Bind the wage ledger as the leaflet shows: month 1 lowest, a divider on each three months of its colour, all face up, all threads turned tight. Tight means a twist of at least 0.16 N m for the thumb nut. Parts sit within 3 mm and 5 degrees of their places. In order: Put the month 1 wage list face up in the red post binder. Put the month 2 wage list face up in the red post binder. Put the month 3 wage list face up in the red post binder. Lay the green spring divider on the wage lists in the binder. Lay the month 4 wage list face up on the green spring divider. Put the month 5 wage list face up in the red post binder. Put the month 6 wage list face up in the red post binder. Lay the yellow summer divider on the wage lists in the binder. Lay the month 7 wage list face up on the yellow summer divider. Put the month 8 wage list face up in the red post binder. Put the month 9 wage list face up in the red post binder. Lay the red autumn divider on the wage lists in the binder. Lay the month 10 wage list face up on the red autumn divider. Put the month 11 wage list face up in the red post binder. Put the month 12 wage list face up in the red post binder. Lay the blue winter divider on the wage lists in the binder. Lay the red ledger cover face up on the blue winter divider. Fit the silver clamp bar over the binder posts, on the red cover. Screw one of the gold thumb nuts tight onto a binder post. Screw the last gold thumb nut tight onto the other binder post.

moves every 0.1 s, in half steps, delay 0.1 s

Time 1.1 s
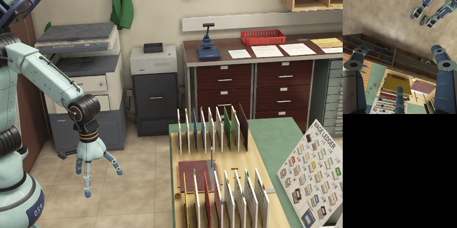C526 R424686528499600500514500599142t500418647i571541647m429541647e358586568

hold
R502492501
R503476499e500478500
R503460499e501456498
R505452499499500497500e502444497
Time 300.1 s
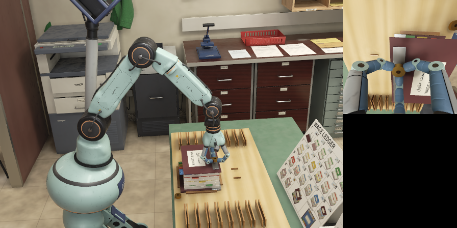C526 R530732614501600500411500546020t500479631i514507631m484507631e466611622

hold
R496504500
hold
R497502498
R496500500
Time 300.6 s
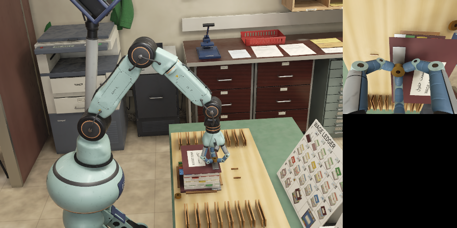C526 R530732614501600500411500546020t500479631i514507631m484507631e466611622

hold
R497504501
hold
R499506502
Ri490490492
R497506501
R498506503
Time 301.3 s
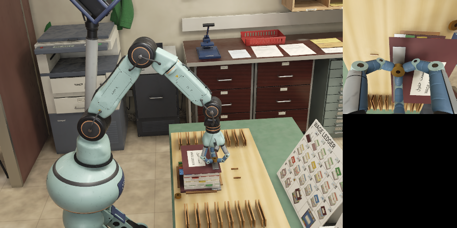C526 R530732614501600500411500546020t500479631i514507631m484506631e466611623

R500504504
hold
R501500503
hold
R501504503
hold
R500506500
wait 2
R503502502
R506502501
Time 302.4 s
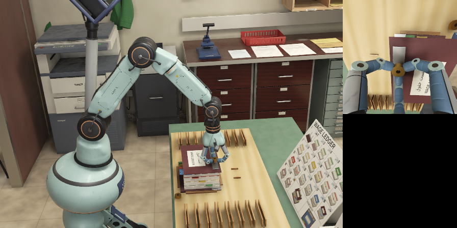C526 R530732614501600500411500546020t500479631i515507631m484506631e466611623

R507502500t500514492m512491491
R507500500
R502500501
R500504500
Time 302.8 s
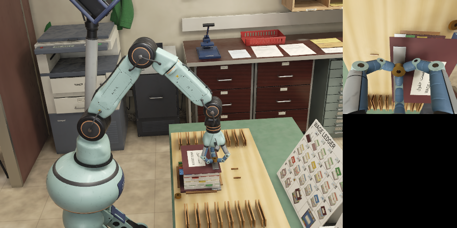C526 R530732614500600500411500546020t500479631i515507631m485507631e466611623

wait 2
R502506501
R503504499
R505502496
R507502495
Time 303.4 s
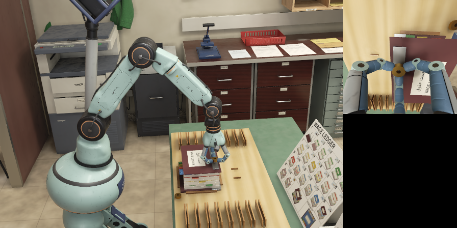C526 R530732614500600500411500546020t500480631i515508631m485508631e466611622

R506500494
R502500497
R501502498
hold
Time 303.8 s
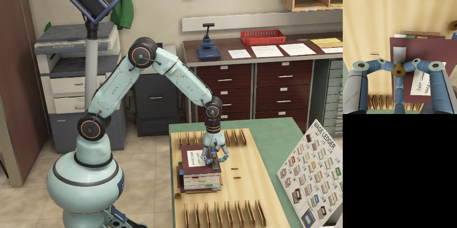C526 R530732614500600500411500546020t500480631i515508631m484508631e466611622

R500504500
hold
R501506498
R502504497
R502502492
R499502497
R499502502
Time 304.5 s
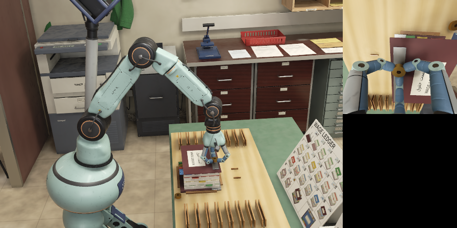C526 R530732614500600500411500546020t500480631i514508631m484508631e466611622

R500504500
R498506499
hold
hold
R498502496
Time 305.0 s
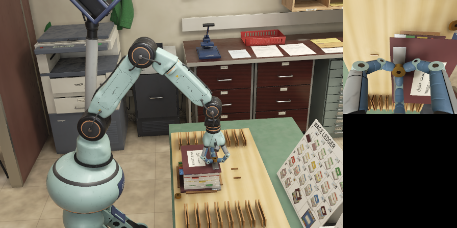C526 R530732614500600500411500546020t500480631i514508631m484508631e466611622

R497502494
R497502494
R496500495
R497502498
R497504501
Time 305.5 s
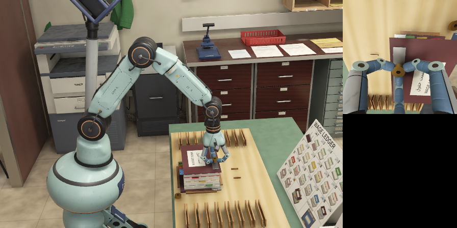C526 R530732614500600500411500546020t500480631i514508631m484507631e466611622

hold
R498506499
hold
R495502497
R492502498
R493502496
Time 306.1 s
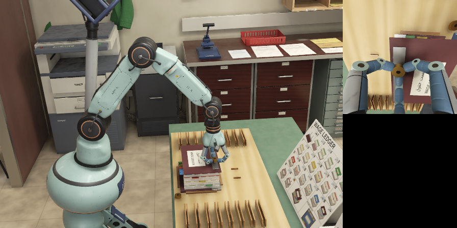C526 R530732614501600500411500546020t500479631i514507631m484507631e466611622

R493500496
R496500500
R496502502
R496504502
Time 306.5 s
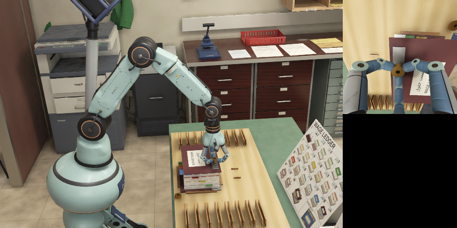C526 R530732614500600500411500546020t500479631i514507631m484506631e466611623

R497506501
hold
R496506500
R493504500
R494502503
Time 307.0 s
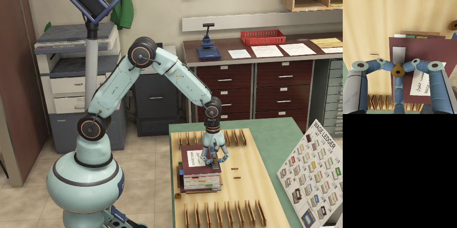C526 R530732614501600500411501546020t500479631i514507631m484506631e466611623

R497504501
R499504502
R499506502
hold
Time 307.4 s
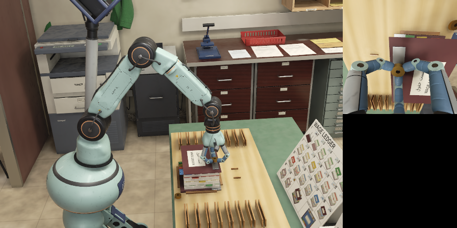C526 R530732614501600500411500546020t500479631i514507631m484506631e466611623

R497508501i491489492
R496506502
R498504503
R499504502
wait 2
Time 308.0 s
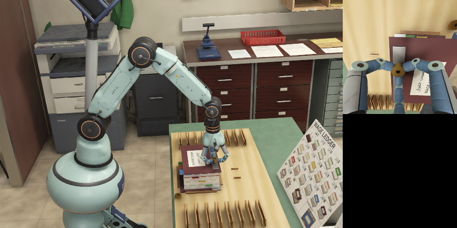C526 R530732614501600500411500546020t500479631i515506631m484506631e466611623

R499506502
hold
R498504503
R499502506
hold
R499500506
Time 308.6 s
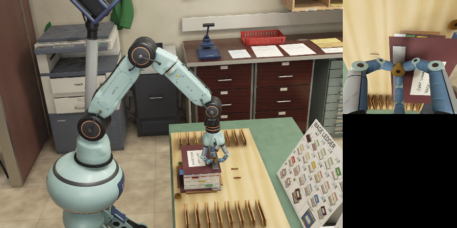C526 R530732614501600500411500546020t500478631i516506631m485507631e466611623

R499500502
R500502500
R499504502
R499506502
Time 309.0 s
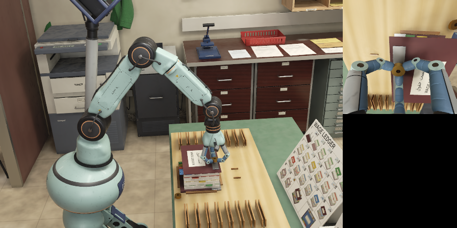C526 R530732614501600500411500546020t500479631i516506631m485507631e466611623

R500506500
R499506502i488491492m511490491
R502504504
R504502505
hold
R505500503
R504500500
R503502499
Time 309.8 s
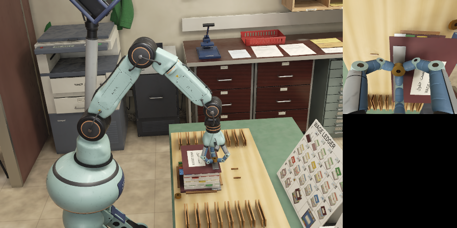C526 R530732614500600500411500546020t500479631i516507632m485507631e466611623

R502504501
R502506501
hold
Rm510489491
R504502500
hold
R501504498
hold
R501506498
hold
R503504499
R505504499
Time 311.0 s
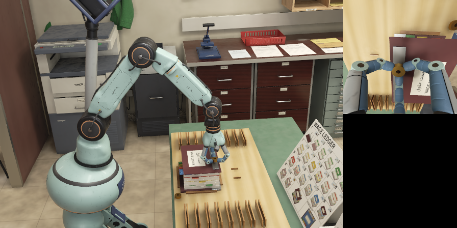C526 R530732614500600500411500546020t500479631i515507631m485507631e466611623

hold
hold
R503502499t500508496i493494496m506493496
R503500499t500501500i499499500m501499500
R504502498t500498500i501501500m499501500
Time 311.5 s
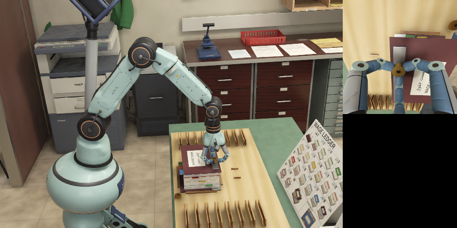C526 R530731614500600500411500546021t500479631i515508632m484508632e466611622

R506502497t500501501i498500500m502500500
R506502497t500504499i494497497m506497497
Rt500507498i490494495m510494495
Rt500507497i489493494m511493494
hold
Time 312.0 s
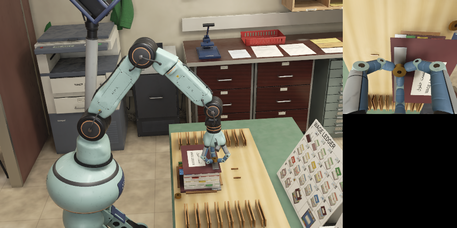C526 R531732614500600500411500546021t500481631i515509632m485510632e466611622

R504502498i490493494
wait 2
R504502498500524500500
R504502498500552500500
R503502499500580500500
R503502499502598501500
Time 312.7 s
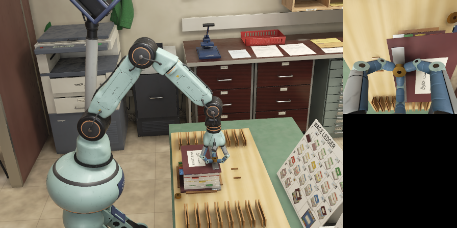C526 R531732614500600500432500574021t500480632i515509632m485510632e466611622

R504502498503606499500
R504502498502608501500
R503502499502608501500
R503502499500608500500
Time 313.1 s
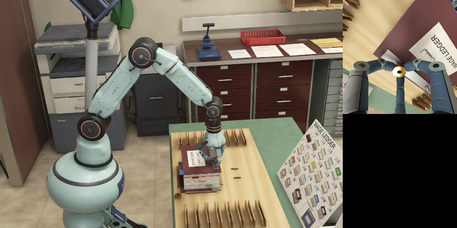C526 R531732614500600501495499600020t500480632i515509632m485510632e467611622

R503502499500608500500
R503502499502608501500
R501502498503610499500
R501502498503610499500
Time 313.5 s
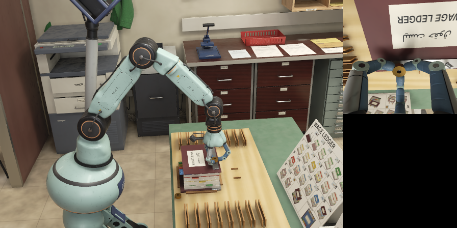C526 R531732614500600500576500565020t500480632i515508632m486510632e467611622

R501502498502610501500
R501502498502608501500
R503502499500608500500i489495493m508493494
R501502498500608500500
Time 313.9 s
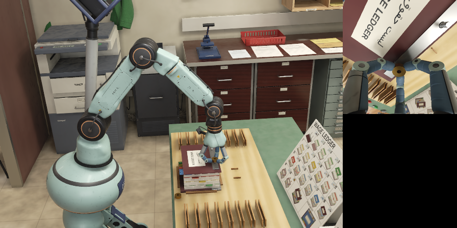C526 R532732614500600500600500490020t500480632i515508632m485509632e467612622

R500502500502608501500
R502502501503608499500
R502502501501608498500
R500502500500608500500i491495495
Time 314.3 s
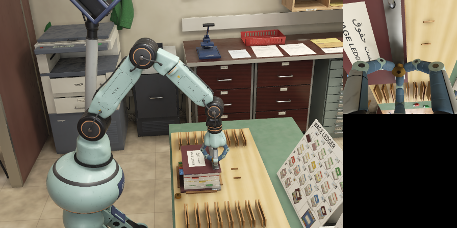C526 R531732613500600501570500428020t500479632i514509632m484509632e467612622

R502502501502608501500
R502502501502608501500
R502502501500608500500
R502502501500610500500
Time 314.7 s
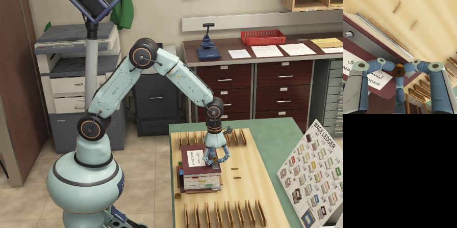C526 R531732613500600501496501400020t500480632i514509632m484509632e467612622

R502502501501608498500
R502502501501608498500
R502502501500608500500
R504502500502606501500
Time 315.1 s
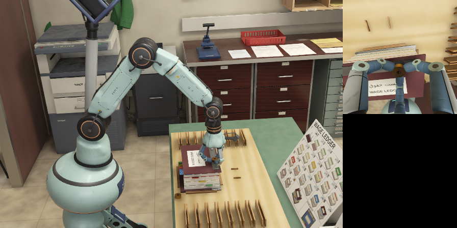C526 R531732613500600500425501434020t500480632i514509632m484509632e467611622

R504502500502588501500
R504502500500564500500t500505497i494495496m508495496
R504502500500534500500t500502499i498498499m503498499
R506502501500506500500t500499500i501500500m499500500
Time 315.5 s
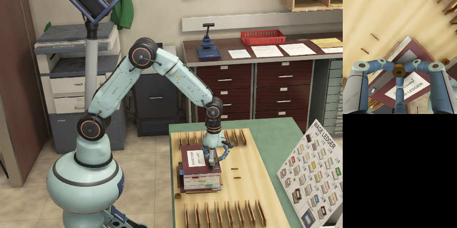C526 R531732613500600501401500486021t500480632i514510632m484510632e467611622

R506502501498474499500t500496500i502501500m497501500
R504502500498448499500t500494501i504502500m496501500
R503502499500420500500t500496500
R503502499500402500500m498501500
